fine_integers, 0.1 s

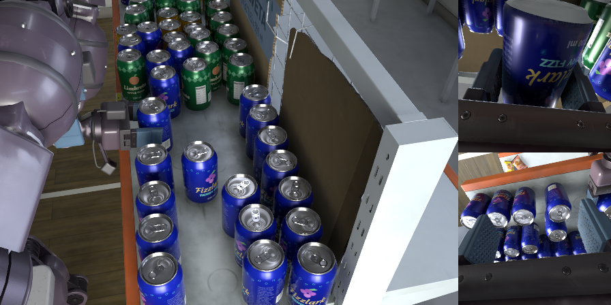R 444 -123 257, 0 0 -100, 0 100 0, 94. L 561 46 77, 99 2 -14, -2 100 0, 65. Camera 566 -676 683, 15 70 -70, 98 -20 0
44381,-12342,25712,-7,-31384,3,9400,56081,4628,7674,-129,17113,147,6542

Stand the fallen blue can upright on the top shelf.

44236,-12342,25824,-5,-31406,-3,9400,55980,4646,7064,-142,17028,131,5545
